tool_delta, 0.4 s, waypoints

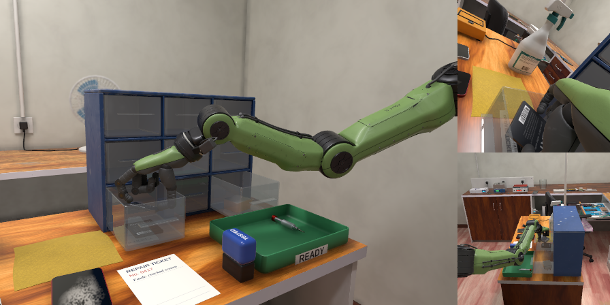R -163 213 598, -18 98 -2, -98 -18 1, 33, tips 16 14 109, 17 79 108, 6 45 64, -10 43 56. Camera 280, 1 16 99, 100 -4 0

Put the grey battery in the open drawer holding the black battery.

R498492527513502507485t501518495i502483494m500500500r500500500
